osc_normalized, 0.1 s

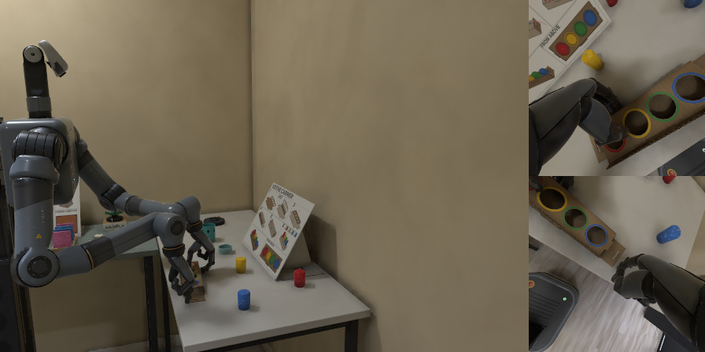R 369 -227 49, -52 6 -85, 84 -10 -53, 0, tips 35 78 94, 30 110 121, 6 40 65, -13 37 59. L 497 -12 32, -39 4 -92, -91 12 39, 36, tips 16 -19 123, 26 -72 125, 6 -72 125, -13 -40 66. Base. Camera 233 -1392 622, 35 92 -18, 93 -36 -1

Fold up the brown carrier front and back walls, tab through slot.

[0.000, 0.014, -0.016, 0.000, 0.000, 0.000, 1.00, 0.000, 0.000, 0.000, 0.000, 0.000, 0.000, 0.000, 0.000, 0.000, 0.000, 0.000, 0.000, 0.000, 0.000, 0.000, 0.000, 0.000, 0.000, 0.56, -0.002, 0.008, 0.005, 0.000, 0.000, 0.000, 0.000, 0.000, 0.000, 0.000, 0.000, 0.000, 0.000, 0.000, 0.000]
